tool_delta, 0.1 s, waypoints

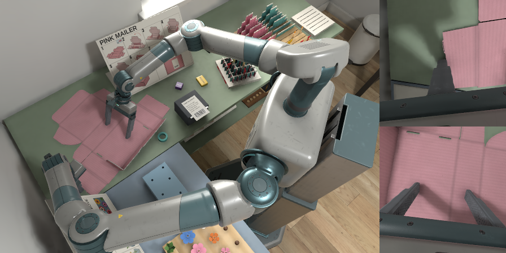R -293 1166 611, -24 91 -35, -83 0 56, 109. L -417 1172 334, 0 100 -1, 55 1 83, 0. Base. Camera 1185, 3 88 47, 100 -3 0

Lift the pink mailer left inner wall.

R494500513500500500501 L501510481499501500500 B500500499
